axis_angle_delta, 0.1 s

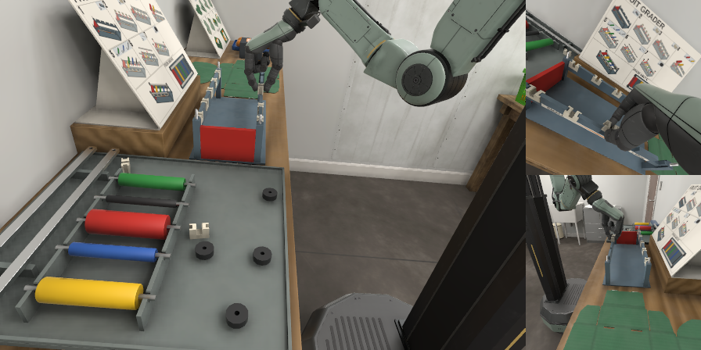R 467 -341 986, -2 3 -100, 100 -9 -2, 0, tips 20 43 148, 21 71 149, 8 54 78, -14 51 70. Base. Camera 485 516 1268, -4 -83 -55, -100 0 8

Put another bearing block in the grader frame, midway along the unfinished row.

position: -0.1 0.0 -0.5; rotation: -0.97 0.11 0.23 0.1; gripper: 0.0; thumb: 0.1 0.4 -0.1; index: 0.0 -0.5 -0.1; middle: 0.0 0.0 0.0; ring: 0.0 0.0 0.0
base: 0.0 0.0 0.0
